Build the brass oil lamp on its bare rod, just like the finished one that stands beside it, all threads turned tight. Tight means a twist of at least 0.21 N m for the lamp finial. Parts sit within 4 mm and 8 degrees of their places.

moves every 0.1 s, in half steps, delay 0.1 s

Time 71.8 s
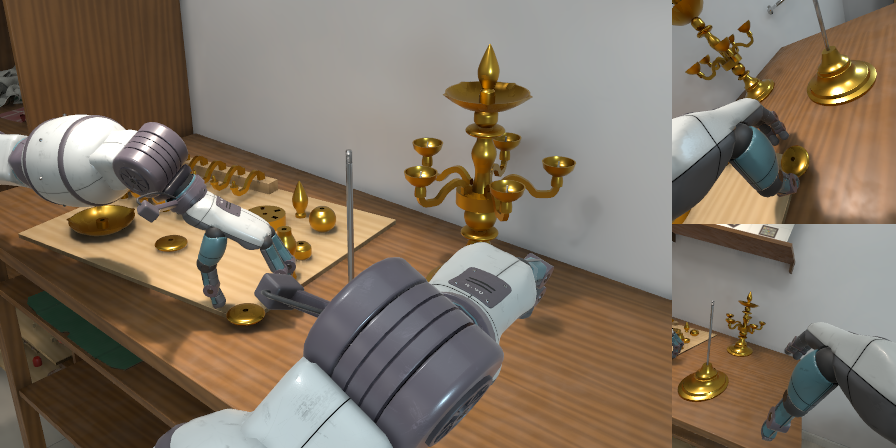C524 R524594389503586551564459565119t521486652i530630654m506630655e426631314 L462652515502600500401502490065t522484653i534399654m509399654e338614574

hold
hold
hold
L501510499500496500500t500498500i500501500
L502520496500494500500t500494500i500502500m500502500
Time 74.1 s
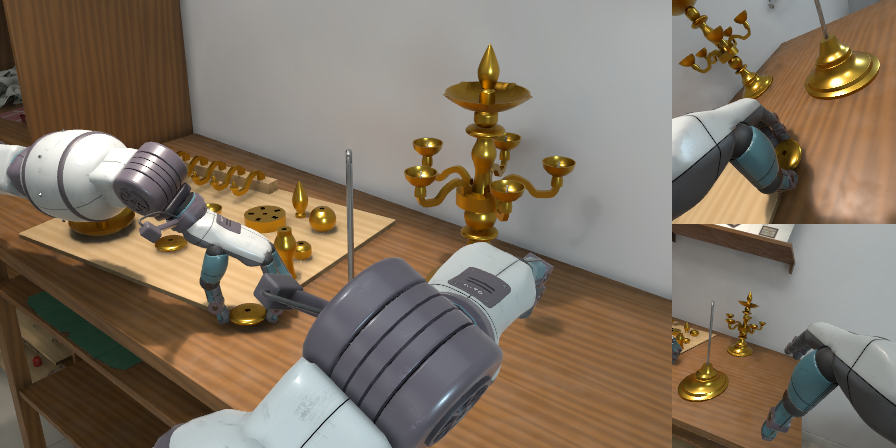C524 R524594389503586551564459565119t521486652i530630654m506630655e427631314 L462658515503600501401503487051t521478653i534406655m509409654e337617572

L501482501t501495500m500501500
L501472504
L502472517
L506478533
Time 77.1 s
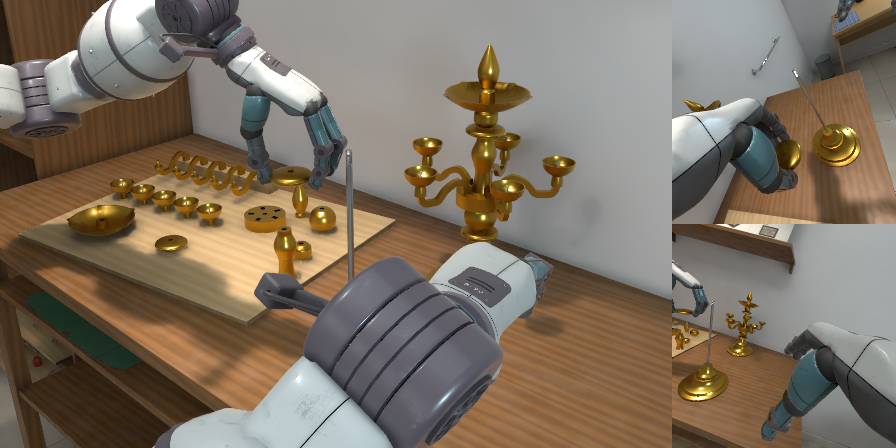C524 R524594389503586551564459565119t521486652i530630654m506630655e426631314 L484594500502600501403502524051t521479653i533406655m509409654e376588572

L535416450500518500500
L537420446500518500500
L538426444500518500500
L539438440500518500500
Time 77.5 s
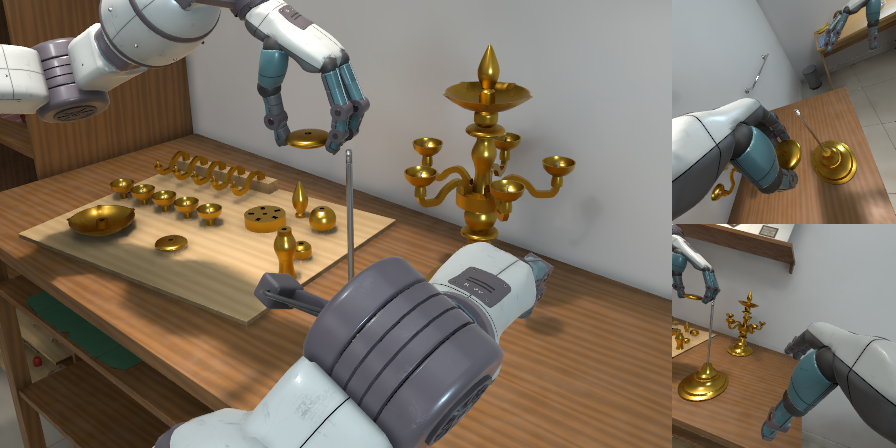C524 R524594389503586551564459565119t521486652i530630654m506630655e426631314 L491577490502600500407502537051t521479653i533406655m509409654e391578566

L542452437500518500500
L542476434500516500500e555472453
L540498437501514499500e543486459
L526518458e525504474
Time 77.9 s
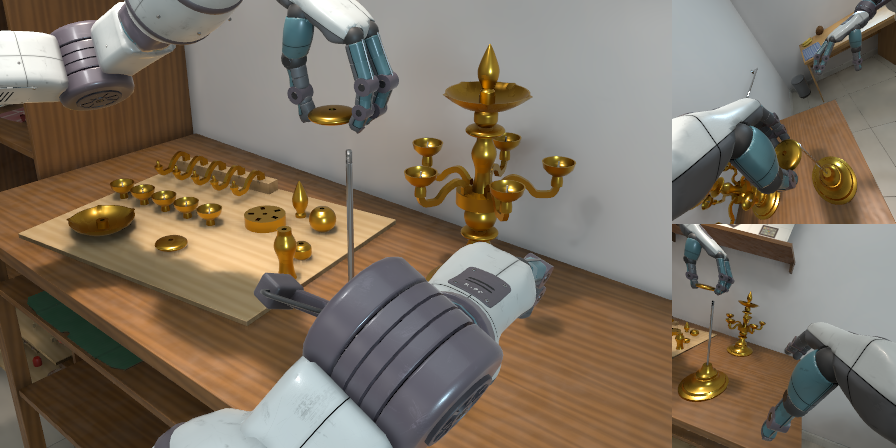C524 R524594389503586551564459565119t521486652i530630654m506630655e426631314 L499568478501600500412501548051t521479653i533406655m509409654e404571557

L510528482499504499500e506518489
L501524499
L499512501
L499504501
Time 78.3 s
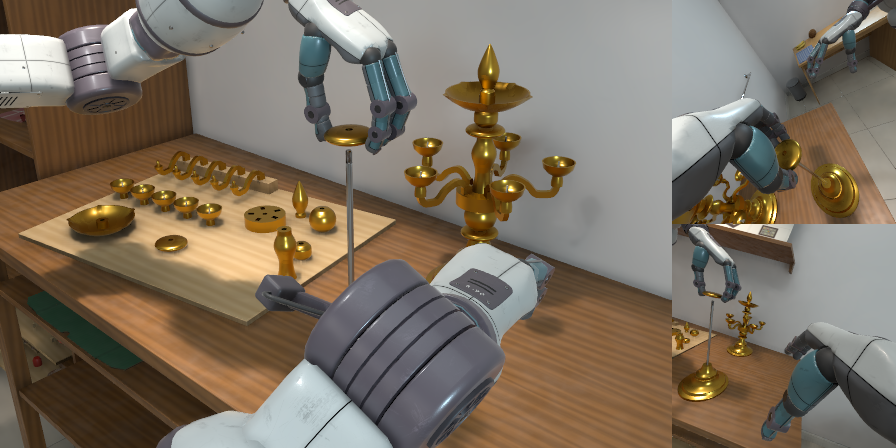C524 R524594389503586551564459565119t521486652i530630654m506630655e427631314 L503572472501600500414501552050t521479653i533406655m509409654e406573553

hold
hold
hold
hold
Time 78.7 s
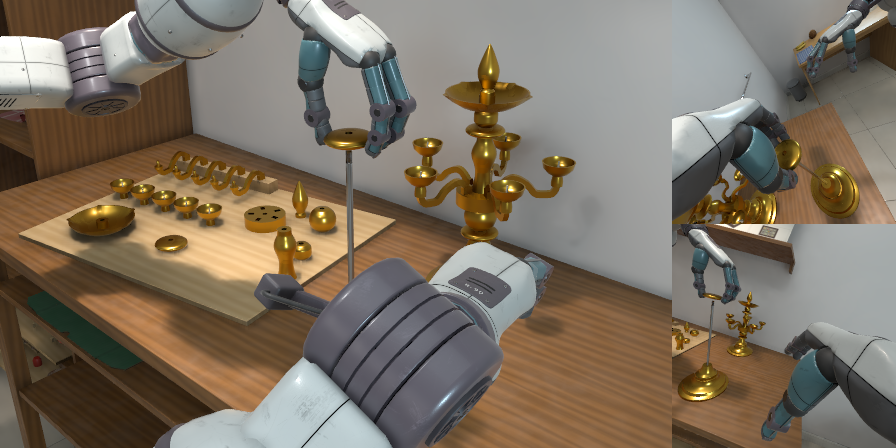C524 R524594389503586551564459565119t521486652i530630654m506630655e426631314 L503573472502600500414502552050t521479653i533406655m509409654e406573553

hold
L500502500499500501500
L500506500498500504500
L500506500
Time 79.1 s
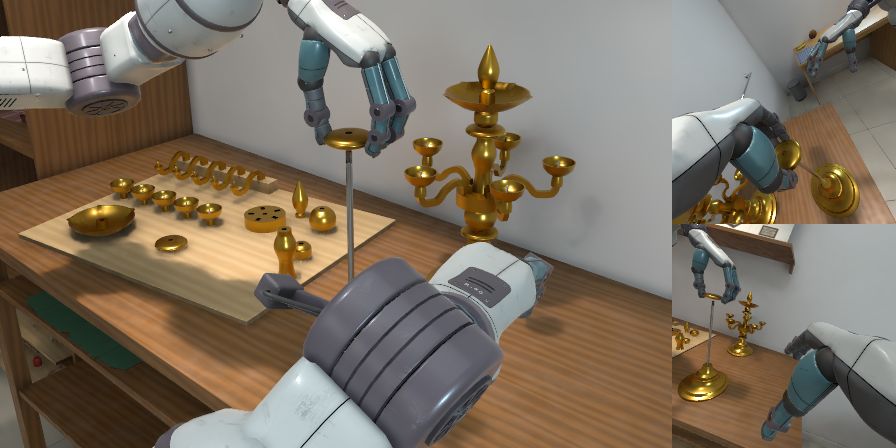C524 R524594389503586551564459565119t521486652i530630654m506630655e426631314 L503573472502600500414502551050t521479653i533406655m509409654e406573553

hold
L499504499
L499506499
L499508499
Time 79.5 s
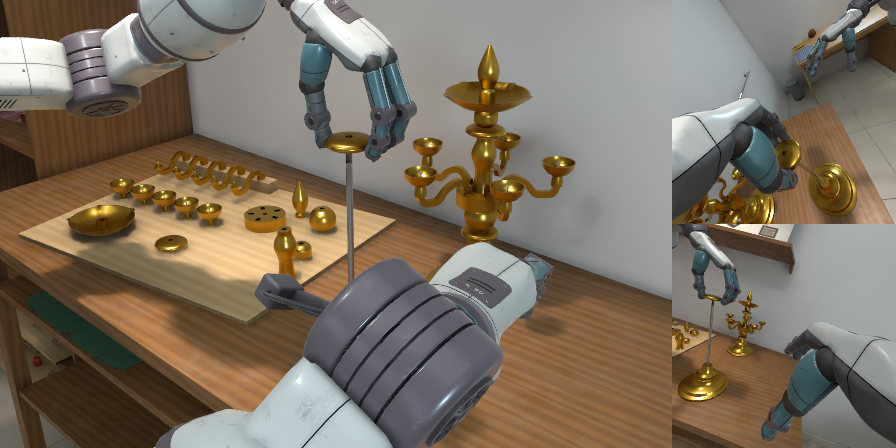C524 R524594389503586551564459565119t521486652i530630654m506630655e426631314 L503574472500600499414500551050t521479653i533406655m509409654e406574553

L500506500
L500506500
hold
hold
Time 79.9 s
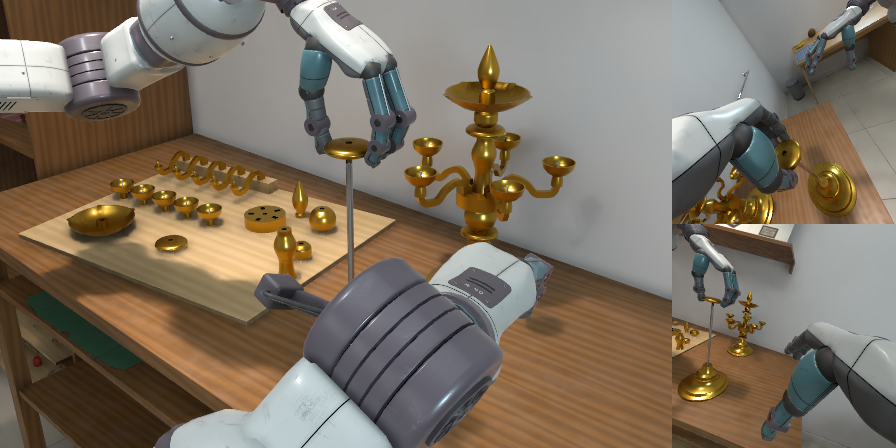C524 R524594389503586551564459565119t521486652i530630654m506630655e426631314 L503576472500600499414500551050t521479653i533406655m509409654e406575553

hold
L500502500
L500508500
L500514500
L500512500499500499500
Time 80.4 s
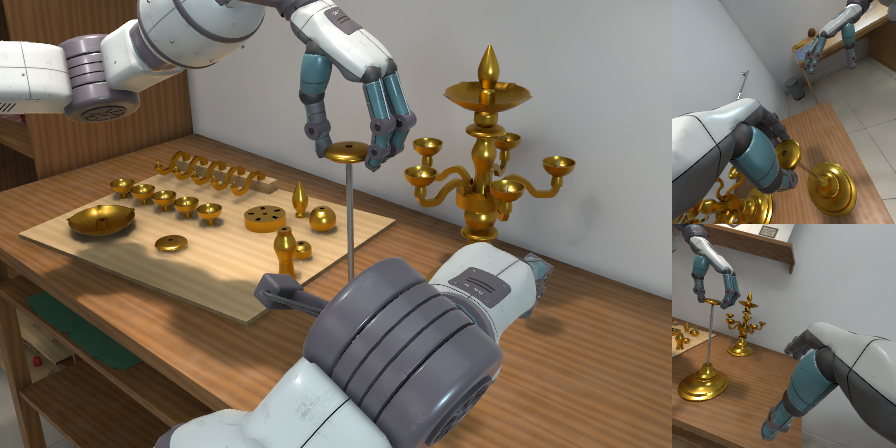C524 R524594389503586551564459565119t521486652i530630654m506630655e426631314 L503577472500600499414500551050t521479653i533406655m509409654e406576553

L500508503
hold
hold
L497498500
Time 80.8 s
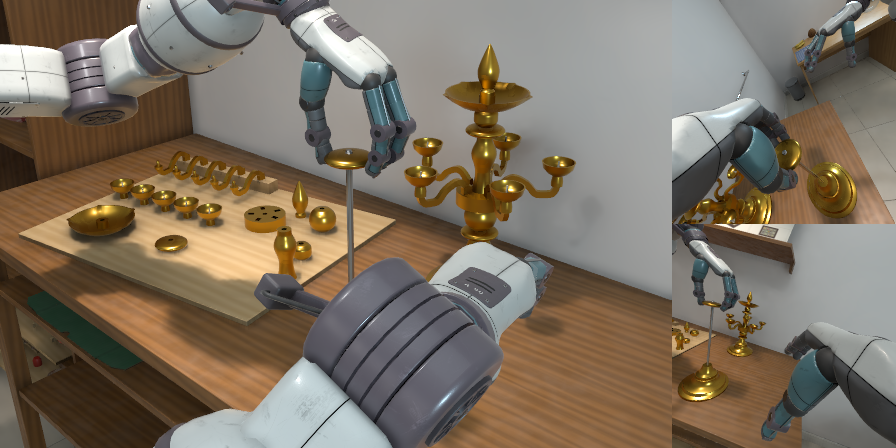C524 R524594389503586551564459565119t521486652i530630654m506630655e426631314 L503579472501600499414501551050t522479653i534406655m509409654e405577553

L497500497
L499500496
L503500497
hold
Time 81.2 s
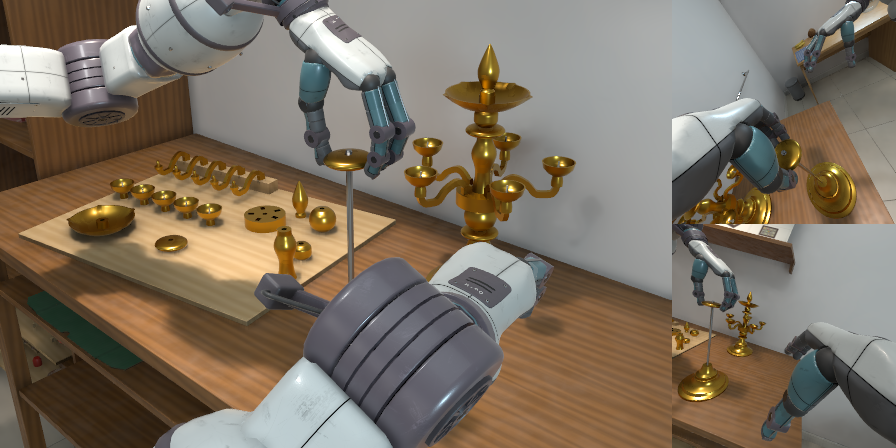C524 R524594389503586551564459565119t521486652i530630654m506630655e426631314 L503579472501600499414501551050t521478653i533406655m509409654e405578553

L503498503
L500498503
hold
L499502499
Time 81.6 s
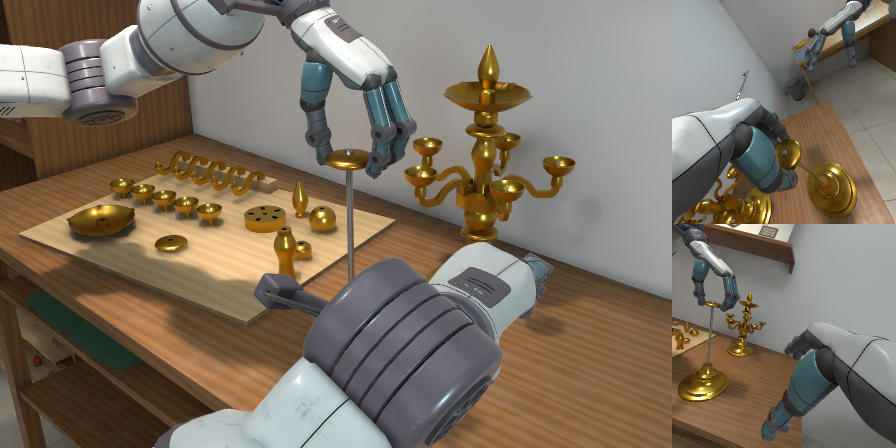C524 R524594389503586551564459565119t521486652i530630654m506630655e426631314 L503579472501600499414501551050t522479653i533406654m509409654e405578553

L499506499
L499508499
hold
hold
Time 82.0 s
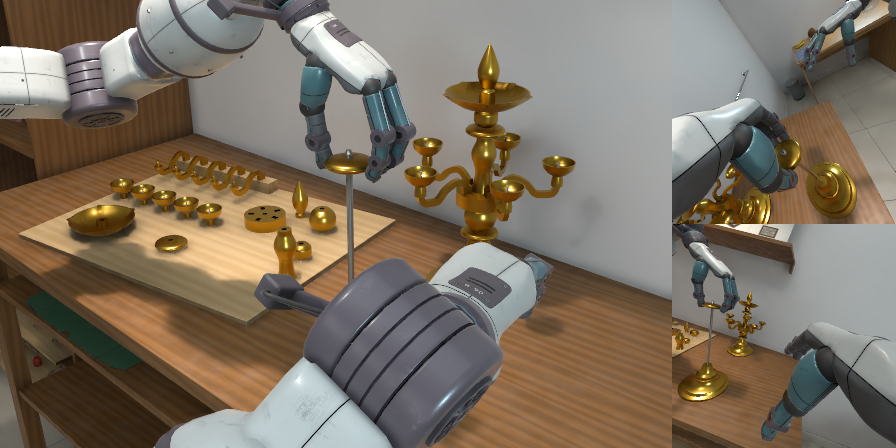C524 R524594389503586551564459565119t521486652i530630654m506630655e426631314 L503581472501600499414501551050t522479653i533406654m509409654e404578553

hold
L501510501493500507500
L504522504486500514500
L504538507478500521500
L507544507474500525500
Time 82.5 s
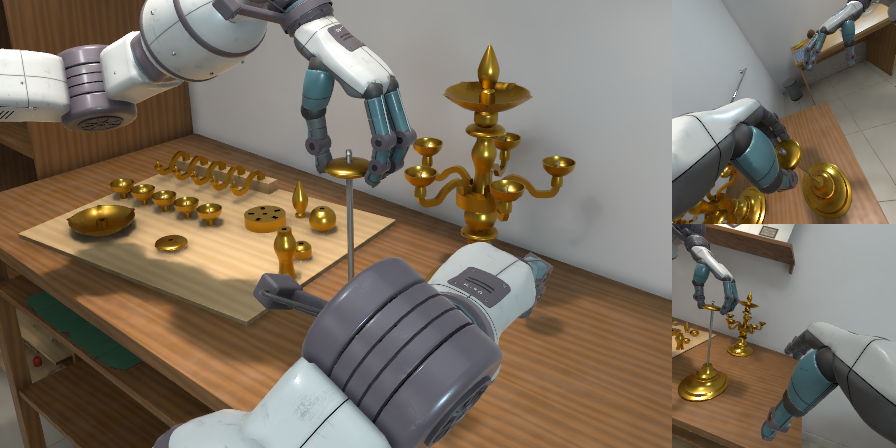C524 R524594389503586551564459565119t521486652i530630654m506630655e426631314 L503583472496600494414500551050t521479653i533406654m509409654e404580553

L507552507471500528500t500494499i500503500
L507552507470500526500
L504560504476498521500
L503570503486498514500
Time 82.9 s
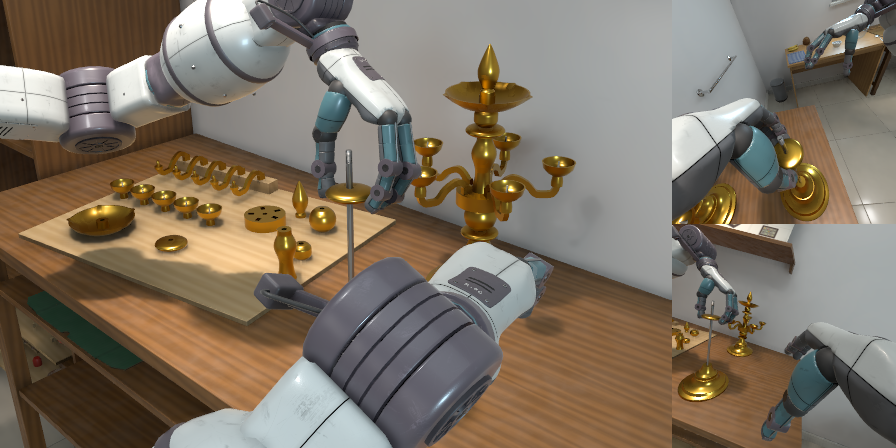C524 R524594389503586551564459565119t521486652i530630654m506630655e426631314 L503592473479595475415495552049t521477653i534407655m509410654e404589550

L503576500493500507500t501496500e483538497
L501582499
L500586500
L500590500
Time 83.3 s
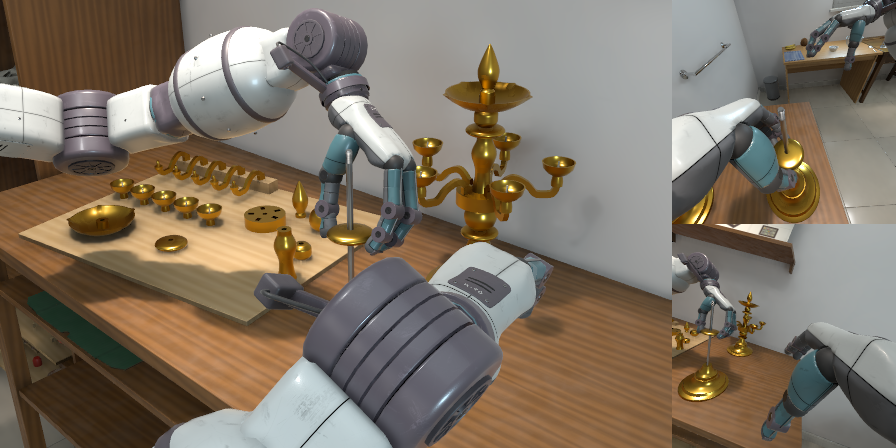C524 R524594389503586551564459565119t521486652i530630654m506630655e427631314 L503607473473591468415493552048t521477653i534407655m509410654e400597548

L500594500
L501594499
L501586499
L500572500t501495500i500503500m500502500
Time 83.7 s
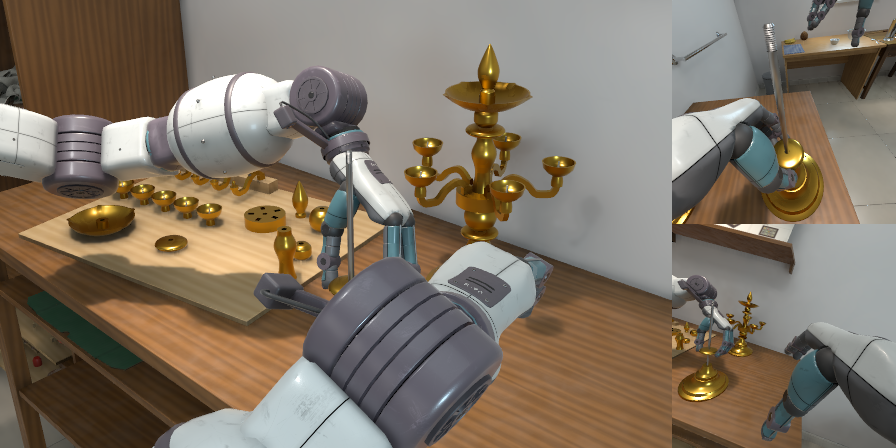C524 R524594389503586551564459565119t521486652i530630654m506630655e427631314 L503626473473591468415493552048t521477653i534407655m509410654e396607546

L500548500
L500530500t501496500m500501500e493508501
L501510499t500499500i500501500m500499500
Lt500501500i500499500m500498500
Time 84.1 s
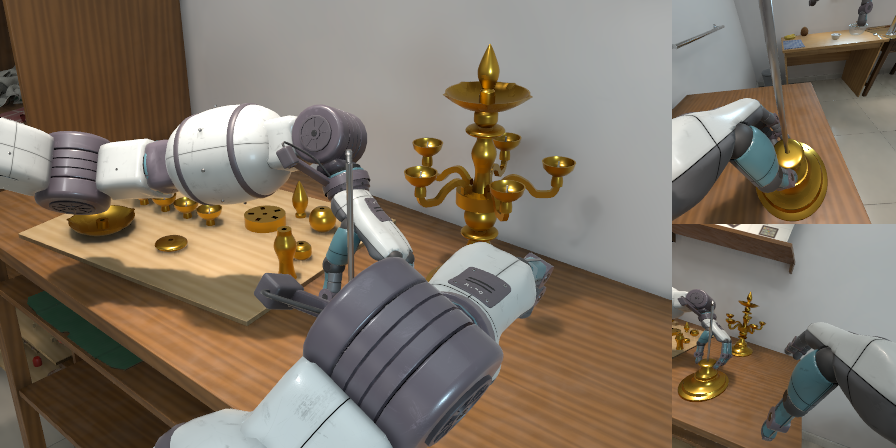C524 R524594389503586551564459565119t521486652i530630654m506630655e427631314 L503637473473591468415493552047t521477654i534407655m509411654e394611545

Lm500498500
L500500500t500501500i500498500m500498500
Lt500502500m500498500
Lt500504500i500497500m500496500
Lt500507499i500494499m500492500
